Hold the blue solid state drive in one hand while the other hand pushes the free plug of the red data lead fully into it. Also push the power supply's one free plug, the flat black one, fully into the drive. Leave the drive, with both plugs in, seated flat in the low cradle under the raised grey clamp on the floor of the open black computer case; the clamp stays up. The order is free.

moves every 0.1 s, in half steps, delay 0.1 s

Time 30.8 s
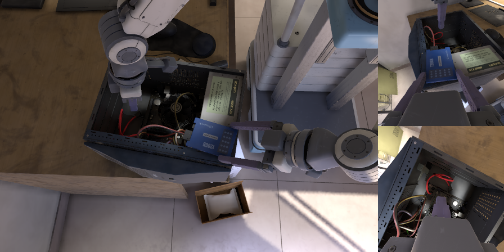C570 R459645317482598497481500598007e527539338 L515637293428564527535500594069e618569313

R478540518499462502500
R473552524499452502500
R472564526499446502500
R472572526499448502500
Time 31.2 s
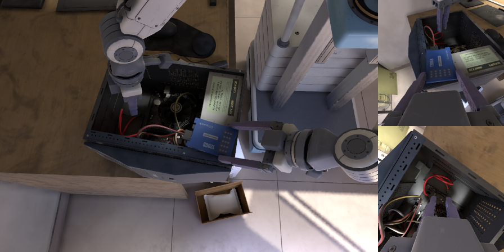C570 R457650320482598493465500594022e524543340 L515637293428564527535500594069e618569313

R475580523499458502500
R480586518499472502500
R487586512
R489580507
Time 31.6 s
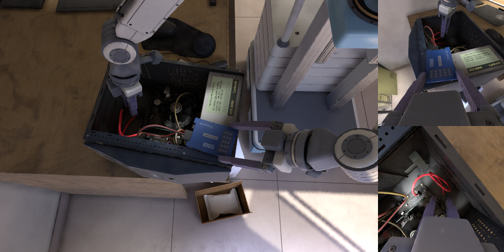C570 R452662323483598488443500582022e519553343 L515637293428564527535500594069e618569313

R493568504
R494554502
R496534501
hold
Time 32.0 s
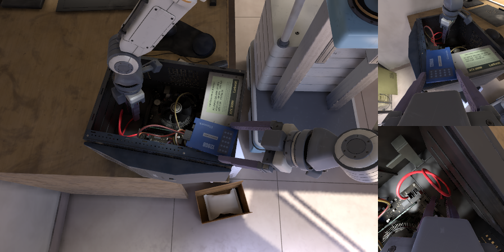C570 R451674324483598488441500581022e516563344 L515637293428564527535500594069e618569313

R498506501
hold
hold
hold
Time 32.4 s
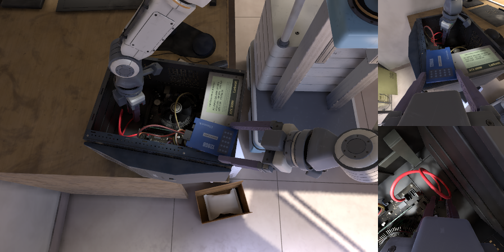C570 R451676324483598488441500581022e515565344 L515637293428564527535500594069e618569313

R500502500500498500500
R500506500
R500510500
R500510500
R500508500
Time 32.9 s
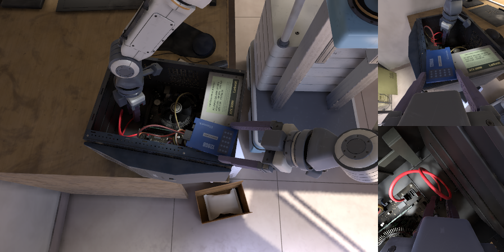C570 R451677324483598488441500580022e515566344 L515637293428564527535500594069e618569313

R500506500
hold
hold
hold
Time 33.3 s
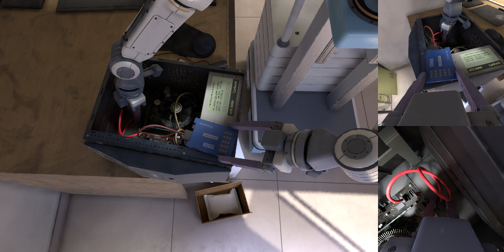C570 R451678324483598488441500580022e515567344 L515637293428564527535500594069e618569313

R500500500500500500478
hold
hold
hold
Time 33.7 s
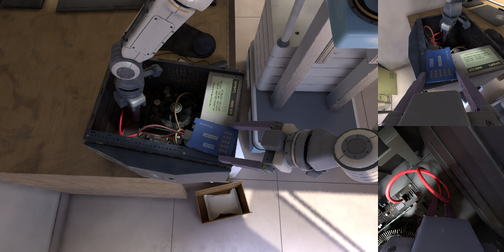C570 R450678324483598488441500580013e515567344 L515637293428564527535500594069e618569313

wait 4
R501480498
R503458495499504498500
R508430490501514498500
R513412488501526498500
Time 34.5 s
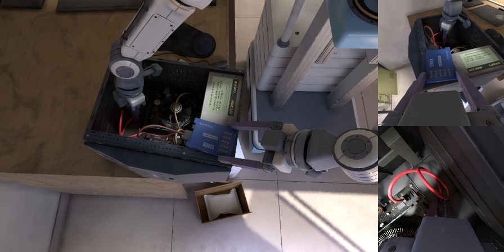C570 R451676324483598487441500581013e515565344 L515637293428564527535500594069e618569313

R519402485503536497500
R525398485503542495500
R533400483501544496500 L500498500
R539402483501542498500 L501496502
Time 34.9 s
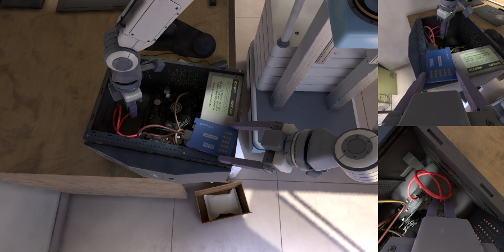C570 R453664322483598491452500588013e519553341 L515637293428564527535500594069e618569313

R543402484500538500500 L501492502
R547404483500538500500 L501490502
R553408480500538500500 L499490502
R560418478499540498500 L499490502
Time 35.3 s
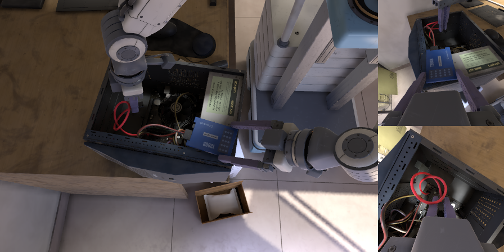C570 R459646319482598495476500597013e527539340 L515636293428564527535500594069e618569313

R572434468499544498500 L499492504
R581450464499548498500 L501492502
R589464455502550499500
R591474455502550499500
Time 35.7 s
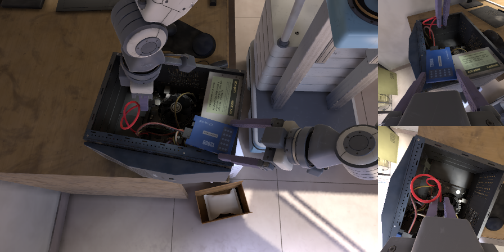C570 R470635315482598499499500600013e536528337 L515635294428564527535500594069e618568314

R587488456500546500500
R579500462500538500500
R563516473499526498500
R545526482
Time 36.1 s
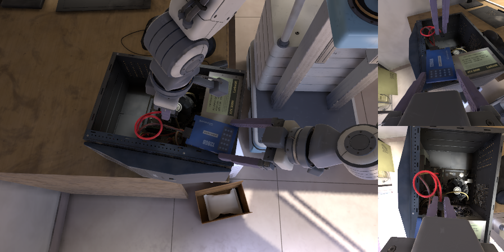C570 R482632308482598504522500598013e545523333 L515634294428564527535500594069e618567314

R527524491
hold
hold
hold
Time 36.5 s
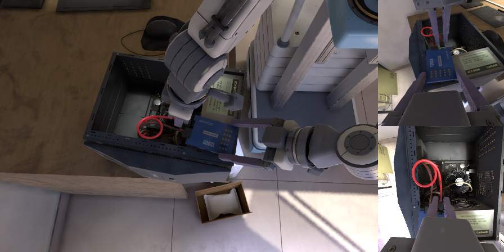C570 R489635306483598506530499595013e546523330 L515634294428564527535500594069e618567314

hold
R501500498
R503502497
hold
R505500497
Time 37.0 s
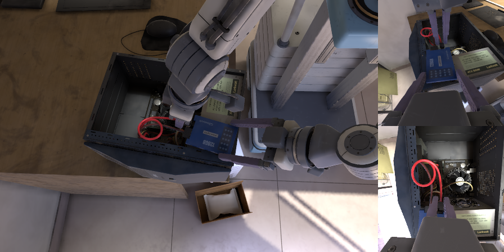C570 R490636305483598506530500595013e546523330 L515634294428564527535500594069e618567314

hold
hold
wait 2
R500500500
hold
